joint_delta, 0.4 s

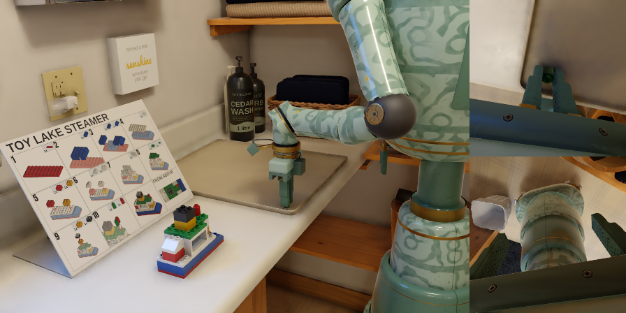R joints -1 2 -43 96 38 -114 80, 250 -35 14, 0 0 -100, 0 -100 0, 110. L joints -39 -8 29 122 44 -100 57, 90 354 25, 0 0 -100, 82 -58 0, 14. Torso joints 528. Base. Camera -943 589 522, 94 -10 -34, -12 -99 -5

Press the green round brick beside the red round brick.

L481508533544557451511486 B500500500
